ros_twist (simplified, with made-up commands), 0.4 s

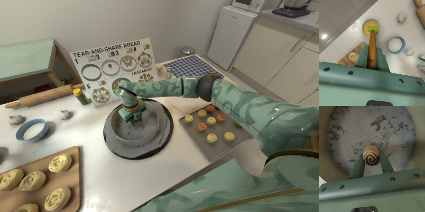R 491 -47 35, 0 0 -100, 34 -94 -1, 35. L 514 556 300, 23 16 -96, 64 -77 2, 19. Base. Head -23 51. Camera 160 -30 548, 57 -25 -78, -40 -92 0

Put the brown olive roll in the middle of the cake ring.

right_twist: {linear: {x: -0.001, y: 0.000, z: -0.024}, angular: {x: 0.00, y: 0.01, z: -0.02}}
right_gripper: {position: 0.050}
left_twist: {linear: {x: 0.000, y: 0.000, z: 0.000}, angular: {x: 0.00, y: 0.00, z: 0.00}}
left_gripper: {position: 0.010}
cmd_vel: {linear: {x: 0.000, y: 0.000}, angular: {z: 0.000}}
head: {pan: 0.00, tilt: 0.00}
